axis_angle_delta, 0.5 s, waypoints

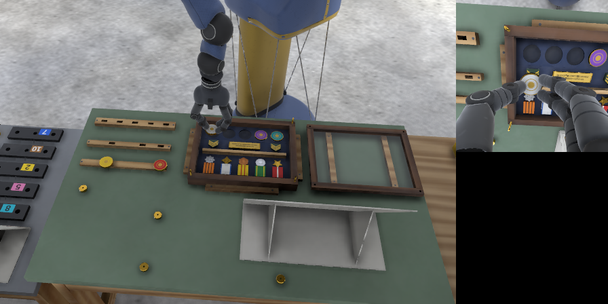R 424 -729 117, 0 0 -100, 65 76 -1, 20, tips 0 -22 177, 15 20 178, -15 21 179. Base. Camera 1185 -1227 1094, -51 38 -78, 59 81 1

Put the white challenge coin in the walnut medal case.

position: 2.6 10.4 -2.0; rotation: 0.72 0.32 -0.61 0.8; gripper: 0.5; thumb: 0.0 2.4 -1.1; index: 0.0 -2.0 -0.8; middle: 0.0 -2.1 -0.8
base: 0.0 0.0 0.1
